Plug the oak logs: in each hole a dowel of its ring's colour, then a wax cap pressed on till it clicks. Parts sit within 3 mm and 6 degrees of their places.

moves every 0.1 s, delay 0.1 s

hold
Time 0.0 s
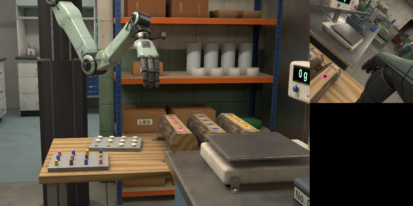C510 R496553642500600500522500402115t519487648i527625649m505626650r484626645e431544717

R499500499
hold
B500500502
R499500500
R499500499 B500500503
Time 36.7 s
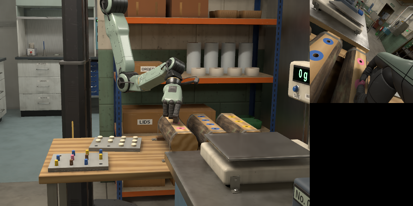C510 R521599660499600494485494401002t523540629i525568631m508554578r487551569e467570755

Rt500499500i500501500
Rt500499500i500501500
R500499500t500496500i500503500
R500497500t500492502i499509500m500499503r500499503
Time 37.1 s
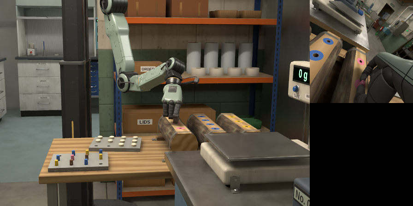C510 R521599660499600494485494401004t522538628i525570631m508554578r487551569e467570755

R499488500t500491501i498511499m500499507r500499506
R496480499t500496500m500499508r500499507
R484475492500502500500t500500499i499503500m500500507r500499506
R469476485501503500500t500502499m500500505r500499504
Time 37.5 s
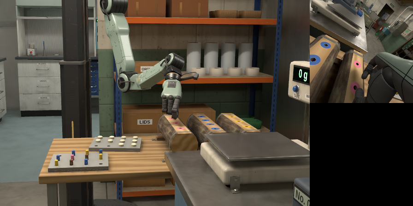C510 R518592658499600494484493402016t522531629i523580630m508552586r487549577e467569753

R458485479501505500500
R454494477501506500500r500500502
R452499476501507500500r500500501
R452500476500507500500
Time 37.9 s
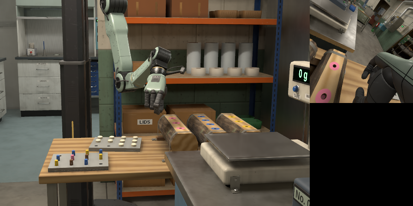C510 R498588648499600496476496403014t522533628i523580631m508552589r487548580e463569749

R452501477500507500500
R452501477500508500500
R452502476500507501500
R453504476501507501500
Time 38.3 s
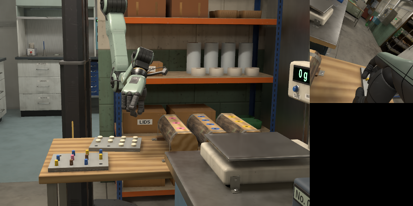C510 R477588638499600497465496406014t522533628i523580631m508552589r487548580e458568744

R453505477501507500500
R452505477500507500500
R452507477500508500500
R453509477500508500500
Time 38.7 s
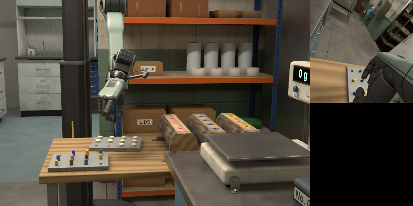C510 R455591628500600498455498411014t522533628i523580631m508552589r487548580e453566737

R454512477500507500500
R455514477500507501500
R456518478500507501500
R458523480500507500500
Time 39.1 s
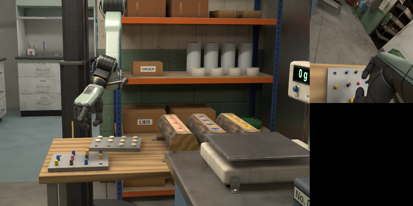C510 R435598618500600500446500416014t522533628i523580631m508552589r487548580e447562729

R464530482500507500500
R471535486500506500500
R483532491
R494524496
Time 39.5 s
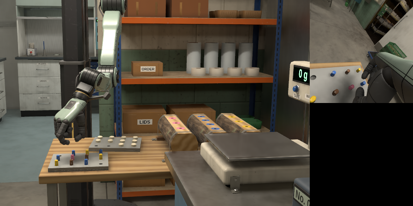C510 R422611612501600501439502421014t522533628i523580631m508552589r487548580e443559724

R500513500
R501505501
hold
hold
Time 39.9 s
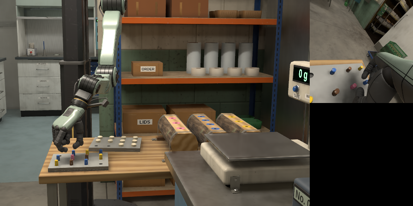C510 R422615612500600500439501421014t522533628i523580631m508552589r487548580e443559724

R503511498t500501501i500498500
R505521496t500505500i501495500
R503520497i501495500
R501513499i501495500
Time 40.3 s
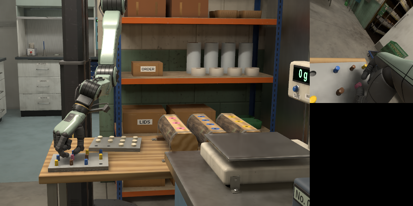C510 R423622610500600501439501421008t522536629i524576631m508552589r487548580e443558723

R500507501i501495500
R500502501t500501500i500495500
Rt500502500i500495500
Rt500503500i500495500
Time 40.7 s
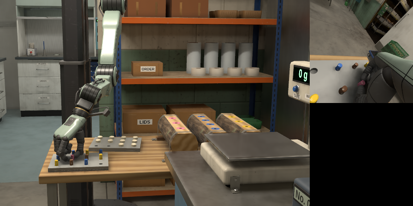C510 R423623610500600500439500421003t522539628i524570631m508552589r487548580e443558723

Rt500503500i501495500
Rt500499500i500499499
Rt500501499i500498498m500500499r500500499
Rt500503498i500497497m500500496r500500496
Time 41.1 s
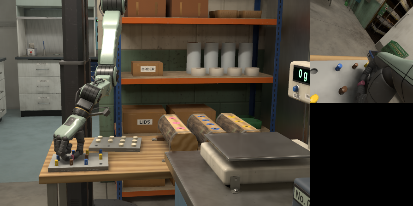C510 R423623610500600500439500421002t522539629i525568631m508552589r487548579e443558723

R500499500i500497499
R500493500t500504499m500500496r500500496
R501484500i501497499m500500496r500500497
R504472501i501496498m500500496r500500497
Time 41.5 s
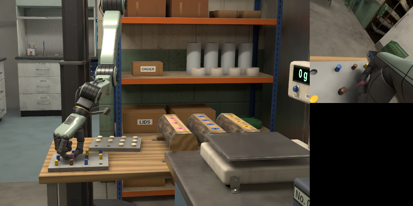C510 R423620610500600500439500421000t522540628i525567631m508552584r487548574e443558723

R510462503m500500496r500501497
R521459506500498500500
R531461508500495500500m500501497r500501498
R539467511501494500500
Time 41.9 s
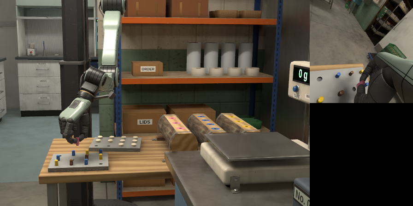C510 R431603613500600499442499419000t522540628i525567631m508553579r487550571e446560725

R544473512501494500500t501504499r500501498
R548479513501495500500
R550483513500495500500
R551487513500494500500
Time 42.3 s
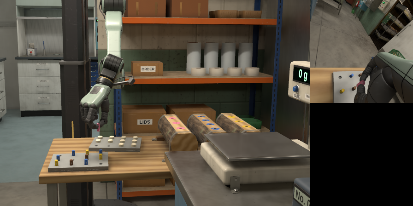C510 R452593618499600499449499414000t522541628i525567631m508553578r487550569e453561729

R551490514501494500500
R551492514501494499500
R551494514501494499500
R552495514501495500500
